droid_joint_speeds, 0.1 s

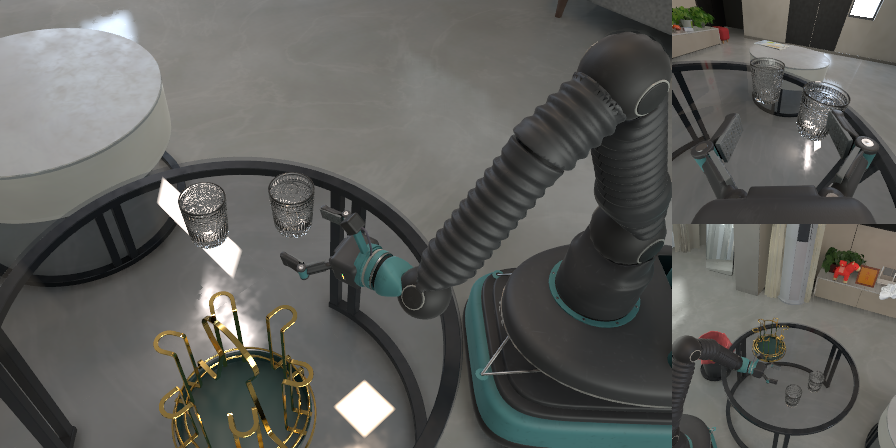R joints -28 22 125 71 -70 139, 631 73 106, 81 -57 -13, -55 -82 17, 96. Torso joints 52. Camera 562 736 855, 1 -68 -74, -100 -3 1

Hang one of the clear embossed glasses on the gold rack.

[0.08, 0.35, -0.18, 0.49, -0.59, 0.53, 0.00, 0.001]
